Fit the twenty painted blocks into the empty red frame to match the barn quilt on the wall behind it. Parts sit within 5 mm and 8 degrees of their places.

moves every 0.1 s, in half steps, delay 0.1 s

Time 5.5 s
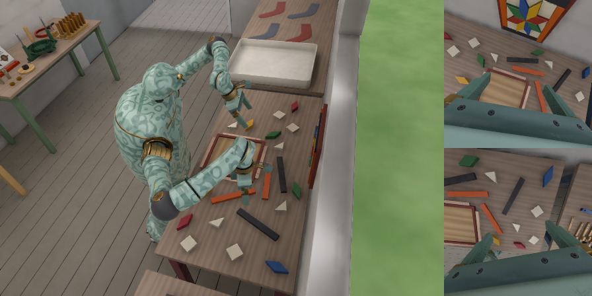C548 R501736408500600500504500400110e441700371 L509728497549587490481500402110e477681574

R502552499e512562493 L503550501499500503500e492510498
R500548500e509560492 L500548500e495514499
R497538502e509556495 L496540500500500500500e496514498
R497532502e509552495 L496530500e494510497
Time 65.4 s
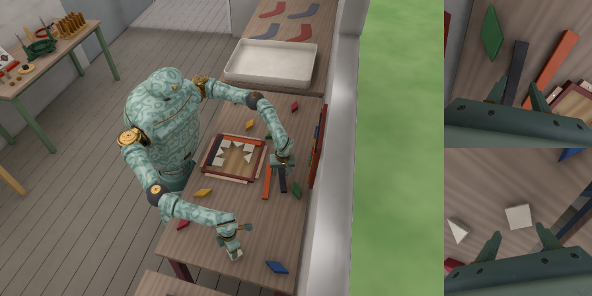C548 R483800381500600500546500411072e417743412 L546800472500600501400500502047e520738539

hold
hold
hold
hold
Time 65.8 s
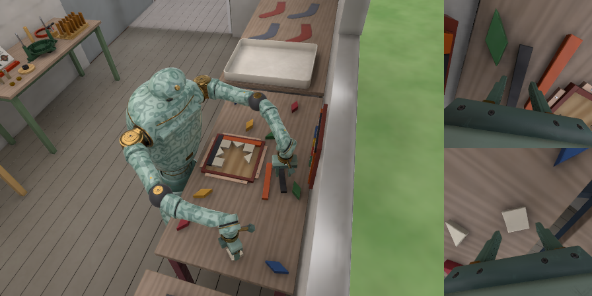C548 R485799380500600500546500411072e419743412 L547799471500600501400500503047e522738538

hold
L499514498
L496526498497498499500
L496532498
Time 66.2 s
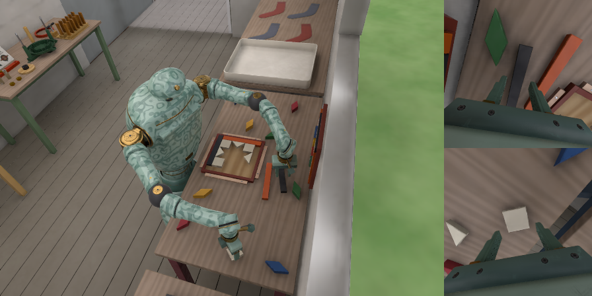C548 R485800380500600500546500411072e419743412 L547801471500600501400500503047e522738538

L500532500
L500524500
L498514501
hold
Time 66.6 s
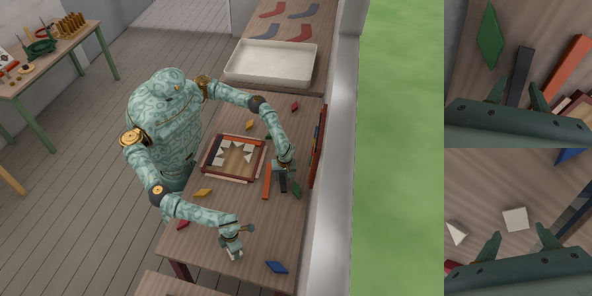C548 R485800380500600500546500411072e419743412 L547807470500600500400500502047e521742538

hold
hold
L500498500498500501472
hold
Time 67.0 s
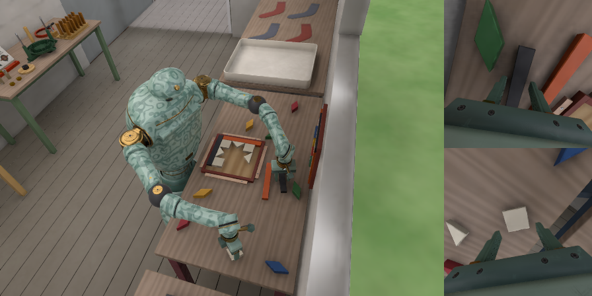C548 R485800380500600500546500411072e419743412 L547808470500600500400500502047e521743538

hold
hold
L498492501
L498478501
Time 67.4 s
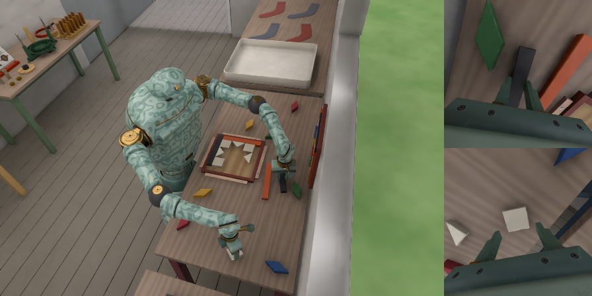C548 R485800380500600500546500411072e419743412 L547808470500600499400500502028e522743538

L495464503500502500500
L486452508
L471454517500506500500
L453466530500510500500
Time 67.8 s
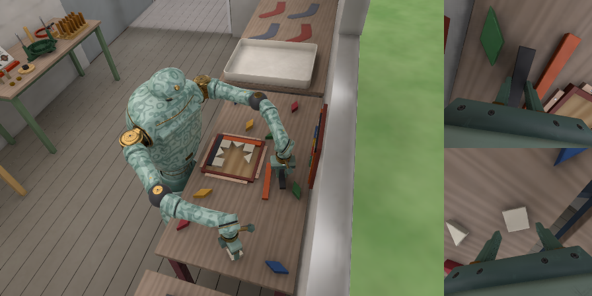C548 R485800380500600500546500411072e419743412 L545800471500600499400500503028e523739540

L434478541503514501500
L417490552503518501500e519476559
L409498554501520502500e515480554
L412500555502520503500
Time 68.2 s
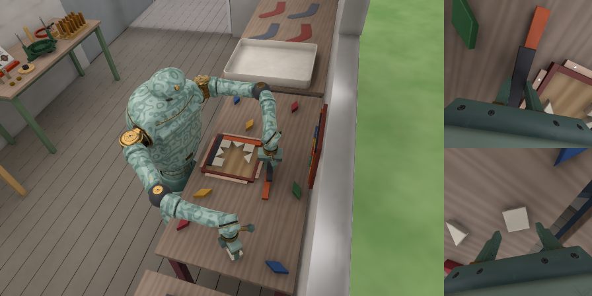C548 R485800380500600500546500411072e419743412 L530796481501600499401501515028e527733552

L422504549502518503500
L435510539501514502500
L450514530501510502500
L466512520503508501500
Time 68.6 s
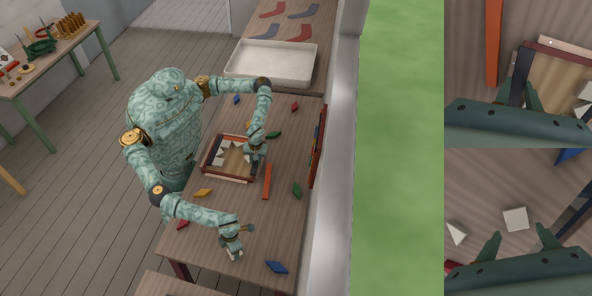C548 R485800380500600500546500411072e419743412 L514798490500600499404500527028e529732560

L479506512
L490502506500502500500
L495500503
hold
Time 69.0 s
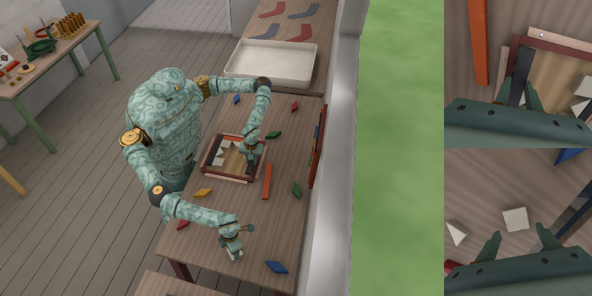C548 R485800380500600500546500411072e419743412 L510799493500600500404500530028e530732562

hold
R502512503 L499506498
R505528504502500499500 L500514496
R504534502 L500518496
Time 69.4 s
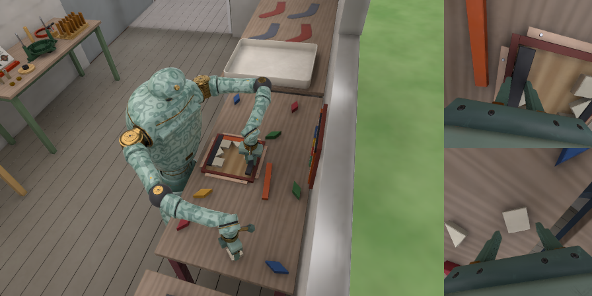C548 R485803381500600500546500411072e420744412 L510801492500600500404500529028e530734561

R501530502 L499518498
R499522503 L498516501
R500512500 L498514501
R500504500 L498512501
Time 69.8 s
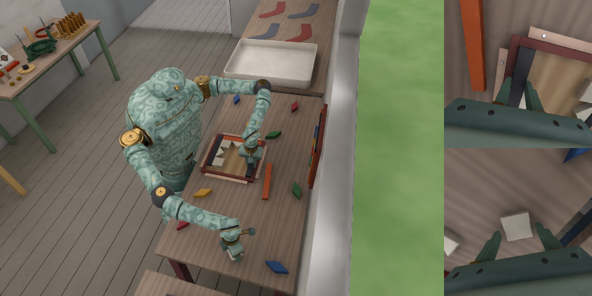C548 R485808381500600501546500411072e421747413 L510805492500600499404500530028e530736561

R500502500 L498510501
hold
L500500500497500499500
hold
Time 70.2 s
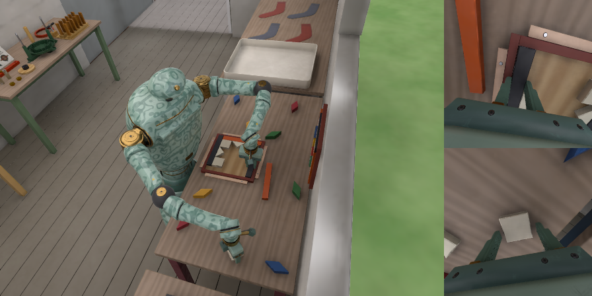C548 R486808381500600501546501411072e421747413 L510806492500600501404500530028e529736560

hold
R498498501500502500476 L498500501498500501519
hold
hold
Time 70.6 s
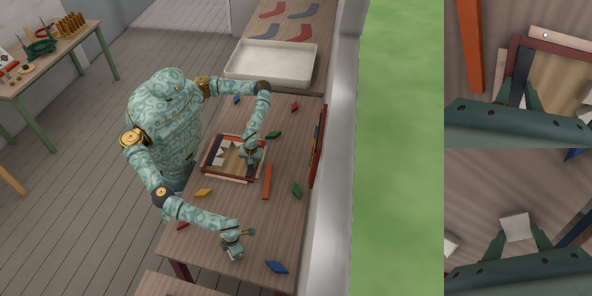C548 R485808381500600501545501411053e421747413 L510806492500600500404500530042e530737560

hold
R500496500 L500496500
R500486500500500500494 L500486500
R499472503 L500472500
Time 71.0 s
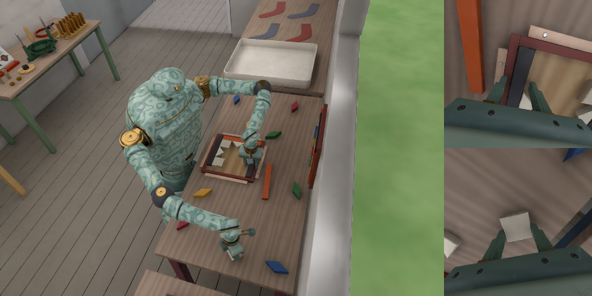C548 R486807381500600501545501411053e421747413 L510805492500600499404500530047e530736561

R500458512500502500500 L507464500
R501452525500504500500 L518466503
R504458546500508500500 L536478506500498500500
R506470569500514500500 L555492507500494500500
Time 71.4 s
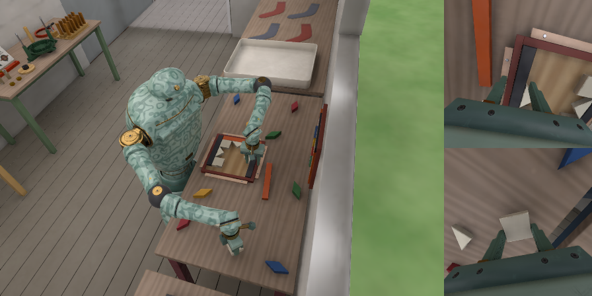C548 R486799385501600500543500410053e419743411 L513799492500600499404500530047e530733562

R507486591502518499500e482482490 L574500507500492500500
R509494609502520499500 L587500509500492500500
R510498619503522501500 L588500511500494500500
R511500624501524502500 L583500511500494500500
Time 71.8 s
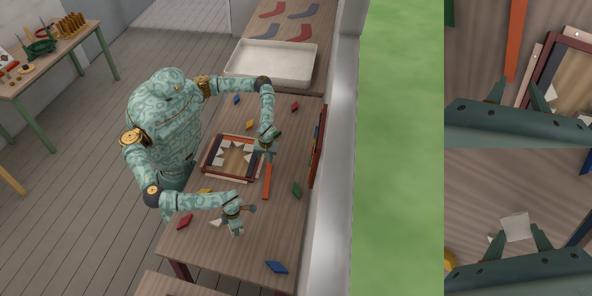C548 R488796408501600500528500404053e415739409 L533799494499600499403499524047e530734566

R512500626501526502500 L570498508499494498500
R512500626502526499500 L552500506501494497500
R513500627502524499500 L535502505
R512500626501524502500 L523504503
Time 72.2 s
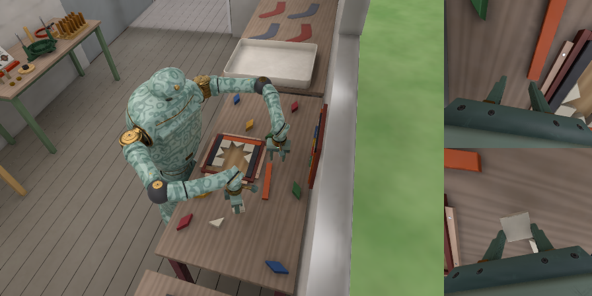C548 R491796432501600500511500401053e420736412 L544799495499600500402500520047e530735566

R513498625500524500500 L515504502
R512498626502524499500
R511498624502524499500
R511500621502524499500
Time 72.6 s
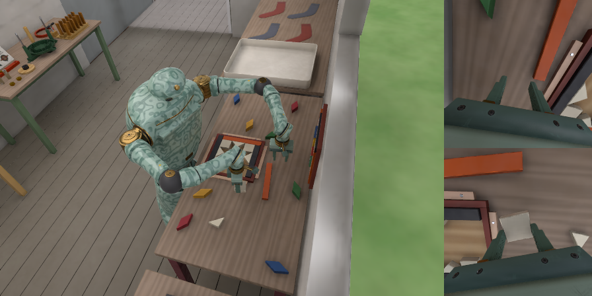C548 R494796460500600500493500400053e431732420 L547800495500600500402500520047e530736565

R512500614500522500500
R510500603500520500500
R506506585502516499500
R505510564502512499500
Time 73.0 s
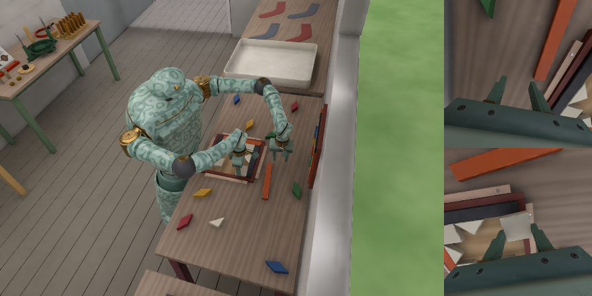C548 R496797484500600499477499403053e443729434 L547800495500600500402500520047e530736565

R504510546502510499500
R502508531500506500500
R500504516
R500502507500502500500
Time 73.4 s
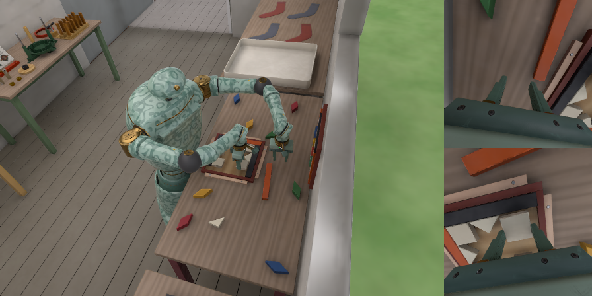C548 R497799493500600500471500404053e448729442 L547800495500600500402500520047e530736565

R499500503
hold
hold
R501506502502500499500
R500514504
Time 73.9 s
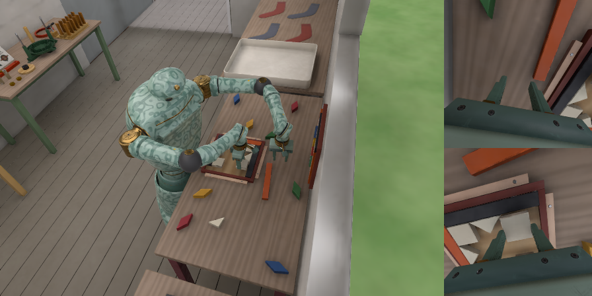C548 R497799493500600500470500405053e448730442 L547800495500600500402500520047e530736566

R499518503 L500500500
R498516501
R498516501
R500516500
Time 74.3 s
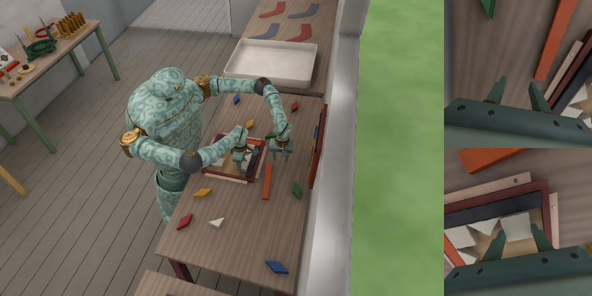C548 R498803494500600501470501405053e448733442 L547800495500600500402500520047e530736565

R500512500
R498506501
hold
hold
